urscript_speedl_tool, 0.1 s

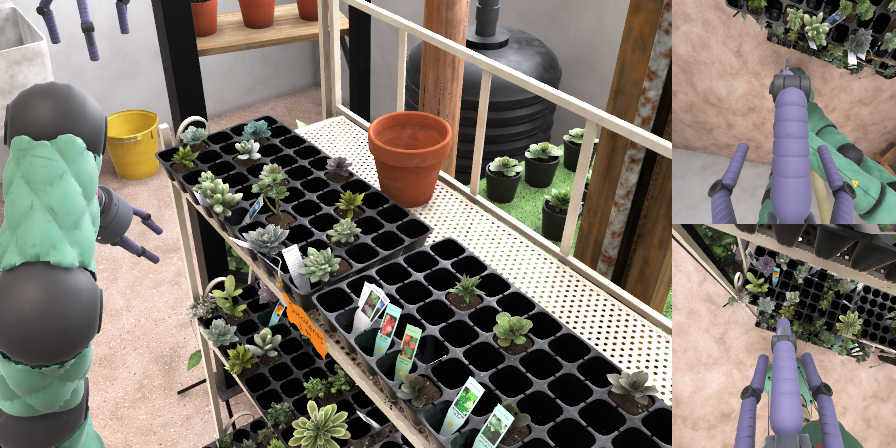R -350 769 991, 38 84 39, 93 -34 -15, 51. L -366 403 1001, 0 100 0, 98 0 -19, 102. Camera 1227, -1 59 81, 100 2 0

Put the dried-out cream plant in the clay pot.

speedl(in_tool([0.058, -0.176, 0.150, -0.04, -0.02, 0.24]), a=5) # right
rq_move(126) # right
speedl(in_tool([0.001, -0.005, -0.001, 0.00, 0.00, 0.00]), a=5) # left
rq_move(0) # left
